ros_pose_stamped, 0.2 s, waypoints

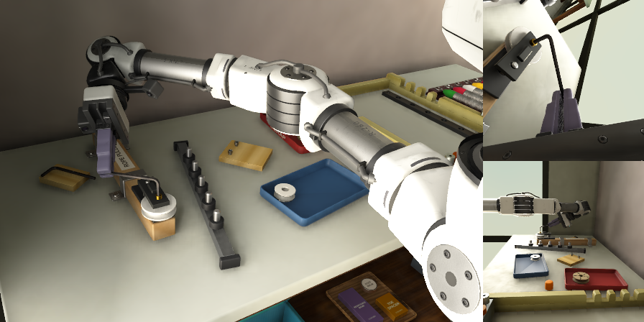R 724 229 108, -81 32 -49, -39 32 86, 4. Camera 110 376 505, 71 -47 -52, -51 -86 6
pose: {position: {x: 0.7240, y: 0.2292, z: 0.1080}, orientation: {x: 0.429, y: -0.748, z: -0.397, w: 0.316}}
gripper: {position: 0.0035}

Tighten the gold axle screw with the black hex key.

pose: {position: {x: 0.7314, y: 0.2216, z: 0.1080}, orientation: {x: 0.386, y: -0.771, z: -0.414, w: 0.293}}
gripper: {position: 0.0000}
